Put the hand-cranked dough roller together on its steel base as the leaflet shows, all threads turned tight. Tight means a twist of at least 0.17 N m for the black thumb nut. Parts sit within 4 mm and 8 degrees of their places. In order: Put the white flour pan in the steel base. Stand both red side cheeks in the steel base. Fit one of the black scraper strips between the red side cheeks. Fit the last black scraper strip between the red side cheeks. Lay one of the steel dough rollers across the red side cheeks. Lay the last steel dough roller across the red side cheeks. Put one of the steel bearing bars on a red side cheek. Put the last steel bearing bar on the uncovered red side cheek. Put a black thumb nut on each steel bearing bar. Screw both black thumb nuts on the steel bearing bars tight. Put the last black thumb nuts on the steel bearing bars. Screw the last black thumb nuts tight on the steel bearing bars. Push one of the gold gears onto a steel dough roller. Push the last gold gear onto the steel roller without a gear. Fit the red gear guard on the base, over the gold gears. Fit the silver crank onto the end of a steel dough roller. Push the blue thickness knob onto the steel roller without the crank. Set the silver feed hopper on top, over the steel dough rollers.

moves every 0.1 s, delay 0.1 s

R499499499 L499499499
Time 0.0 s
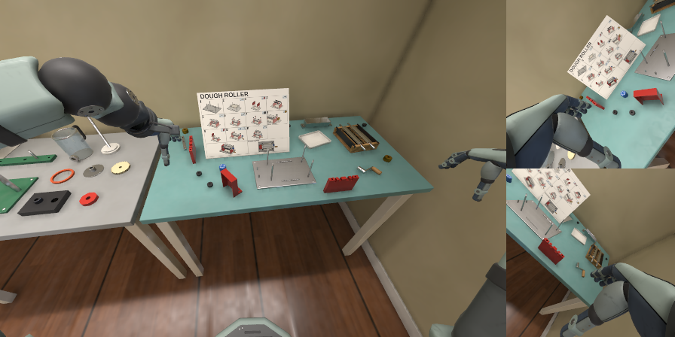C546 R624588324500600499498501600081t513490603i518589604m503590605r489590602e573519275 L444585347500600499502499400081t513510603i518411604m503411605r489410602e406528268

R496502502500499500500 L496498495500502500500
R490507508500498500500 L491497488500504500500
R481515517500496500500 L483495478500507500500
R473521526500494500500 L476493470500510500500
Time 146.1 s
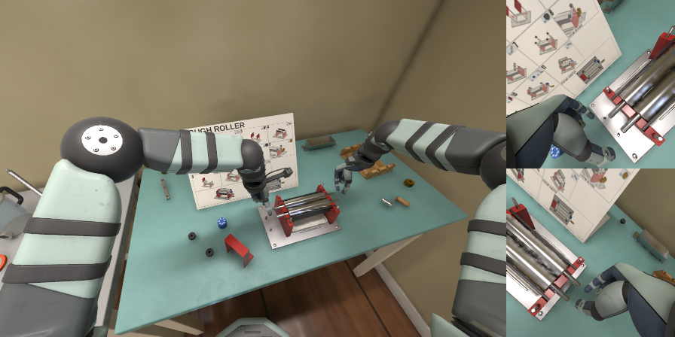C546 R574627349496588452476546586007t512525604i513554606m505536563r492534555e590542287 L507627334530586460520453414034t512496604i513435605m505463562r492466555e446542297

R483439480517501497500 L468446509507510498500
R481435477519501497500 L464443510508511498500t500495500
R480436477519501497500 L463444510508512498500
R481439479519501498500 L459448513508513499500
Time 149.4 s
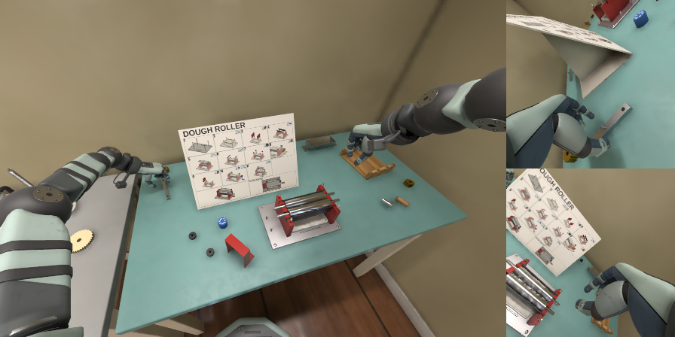C546 R562581336501600499480501598007t512525604i513554606m505536563r492534555e604528255 L407648370499600500415500448025t512487604i513435605m505463562r492466555e404575293

hold
L501508499500501500500t500499500i499501500
L502517500t500496500i499504500
L503519500500502500500
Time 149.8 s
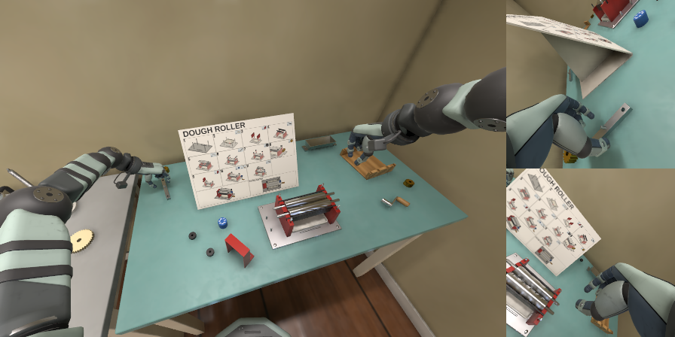C546 R562581336501600499480501598007t512525604i513554606m505536563r492534555e604528255 L407651370499600500414499449025t512486604i513435605m505463562r492466555e405579294

L503513500501502500500t500496500i500505500
L502507499t500496500i500505500
L500503498t500496500i500505500
Lt500496500i500505500
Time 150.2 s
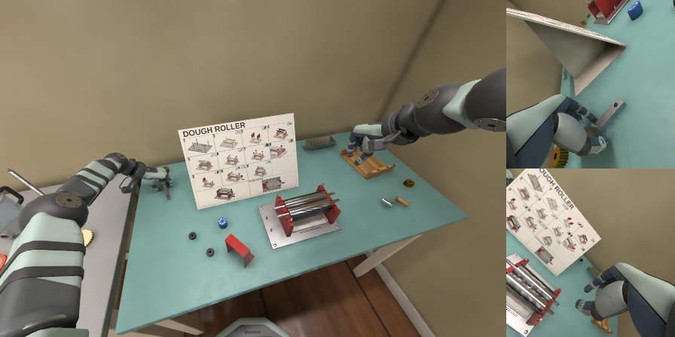C546 R562582336501600499480501598007t512525604i513554606m505536563r492534555e604528254 L407656370499600500413500450017t513482604i512441605m506463562r492466555e406583295

Lt500496500i500505500
Lt500496500i501505500
L501499499t500496500i501505500
Lt500496500i501505500
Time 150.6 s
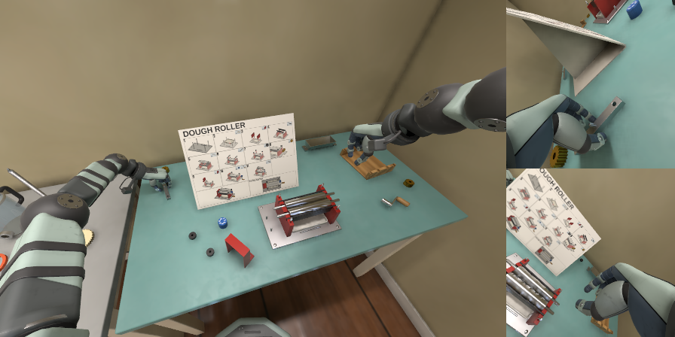C546 R562581336501600499480501598007t512525604i513554606m505536563r492534555e604528255 L407656370499600501413500450010t513477604i513446605m506463562r492466555e406583295

Lt500496500i500503500
Lt500496500i500499500
Lt500496500
Lt500499499i500503499
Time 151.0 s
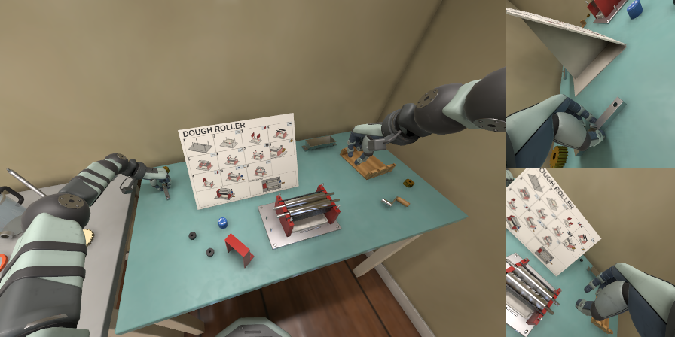C546 R562581336501600499480501598007t512525604i513554606m505536563r492534555e604528255 L407656370499600501413500450005t513473605i513447606m506463562r492466555e406584295

Lt500495498i501508498m500500499r500500499
L501495498t501491497i502513496m500500497r500500497
L501488498t501489497
L500478498m500500497
L501468497m500500497r500500498
